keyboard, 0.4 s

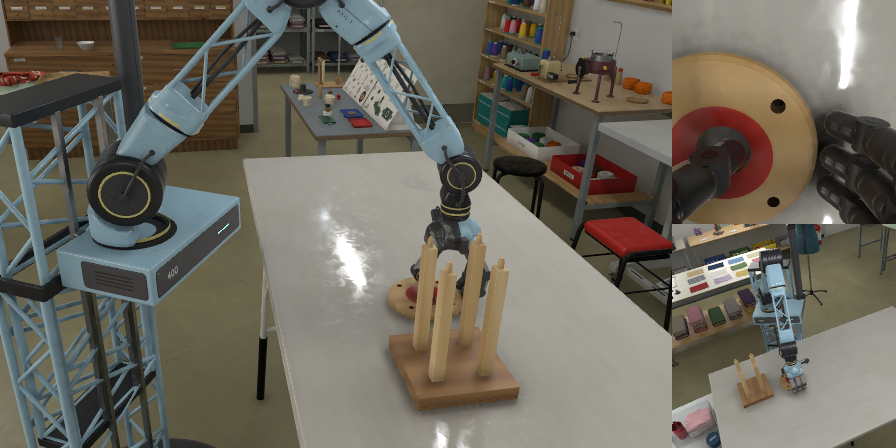R 259 706 1164, 3 100 0, 98 -3 20, 61, tips 0 -44 176, 30 41 178, 0 41 178, -30 41 178. Camera 1683, 1 43 90, 100 -3 0

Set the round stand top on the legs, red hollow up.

> f4 x20 thumb 0 2 1 index 0 -6 0 middle 0 -2 0 ring 0 -6 0
